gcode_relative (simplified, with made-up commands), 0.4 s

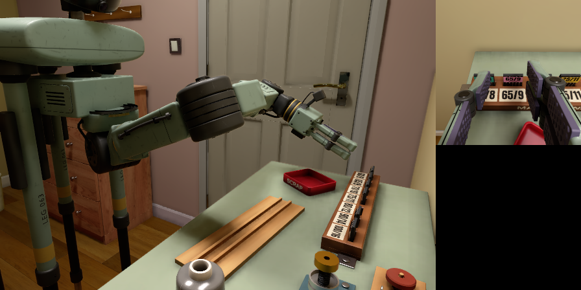R 772 210 1015, 88 -16 -45, -17 -98 0, 43. Base. Camera 734 -570 1226, -35 89 -29, 93 37 1

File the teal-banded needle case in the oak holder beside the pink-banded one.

G91 G1 X-33.2 Y-66.6 Z52.4 A2.3 B13.1 C0.4 S99.1
